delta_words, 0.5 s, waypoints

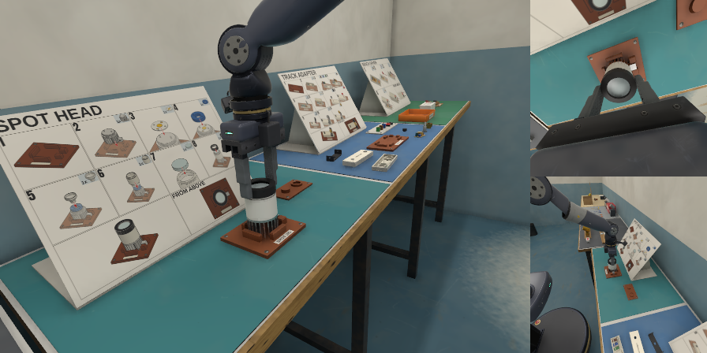R -28 206 515, 0 100 0, 64 0 77, 58. Base. Camera 308, -3 35 94, 100 8 0

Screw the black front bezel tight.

R right 0 cw 43 close 10 B500500500
